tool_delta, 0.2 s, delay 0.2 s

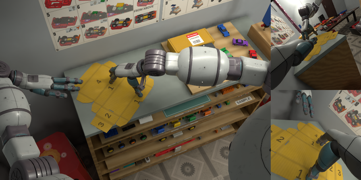R -40 1032 711, -1 100 2, -86 -2 52, 119, tips 21 -14 152, 30 130 154, 6 130 155. L -344 1037 661, 26 96 6, -94 27 -20, 34, tips 72 -128 92, 38 -174 124, 6 -189 126. Base. Camera 1863, 0 83 56, 100 0 0

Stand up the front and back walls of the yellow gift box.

R503500519500500501500t500500500i500500500m500500500 L500500500t501500500i500497496 B500500500
